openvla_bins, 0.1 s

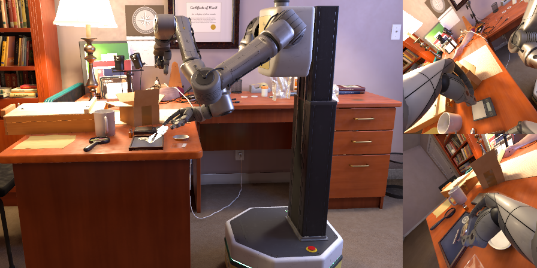R -130 -38 1566, -76 53 -38, -53 -16 83, 33, tips 13 16 134, 17 82 135, 7 48 67, -11 47 60. L -156 -256 1664, 0 97 25, 24 25 -94, 0, tips 19 -44 122, 20 -57 123, 7 -47 74, -11 -45 66. Camera 1186, 0 -97 -25

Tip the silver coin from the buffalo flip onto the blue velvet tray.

128 128 128 129 128 126 44 128 128 128 128 128 128 128 128 128 128 128 128 128 128 128 128 128 128 0 128 128 128 128 128 128 128 128 128 128 128 128
